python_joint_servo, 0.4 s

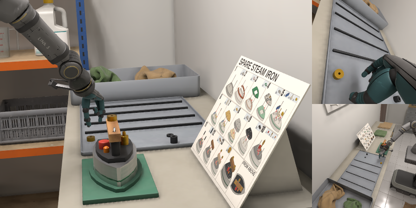R joints -3 31 26 109 22 9 -48, 466 264 77, -1 1 -100, 65 76 0, 25, tips 13 13 104, 13 65 105, 5 37 62. Torso joints 539. Base. Camera 453 -1154 467, 14 96 -24, 99 -15 -4
arm.servo_j([-0.059, 0.549, 0.460, 1.908, 0.386, 0.159, -0.831])
arm.gripper.move(0.025)
arm.move_thumb(0.013, 0.013, 0.104)
arm.move_index(0.013, 0.065, 0.105)
arm.move_middle(0.005, 0.037, 0.062)
torso.move(0.539)
base.move(0.000, 0.000, 0.000)

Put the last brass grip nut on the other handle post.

arm.servo_j([-0.225, 0.595, 0.363, 1.866, 0.368, 0.118, -0.763])
